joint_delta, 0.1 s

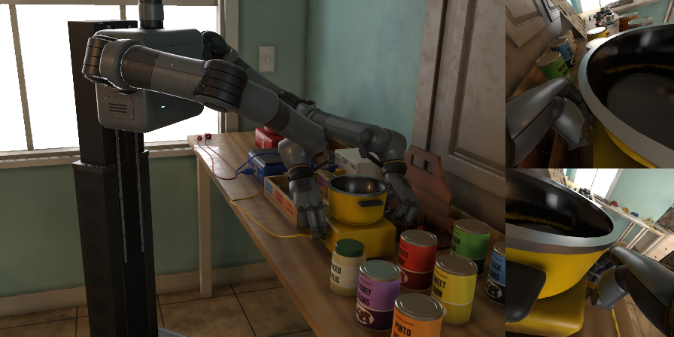R joints 85 20 -101 78 -122 90 -28, 539 -18 45, 23 1 -97, 42 -90 9, 13, tips 11 33 122, 25 61 124, 6 64 125, -14 43 56. L joints 46 27 -38 65 68 -56 2, 685 87 48, -22 -29 -93, -87 49 5, 0, tips 24 -44 81, 24 -48 124, 6 -44 75, -13 -40 67. Torso joints 709. Base. Camera 892 -1110 574, -42 85 -31, 90 44 1

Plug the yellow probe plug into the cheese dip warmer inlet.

R504485499479498503482487t516547469i498474487m500471484r500500500 L492495494519504494510500t500500500i499517492m500500501r500500501 B500500500
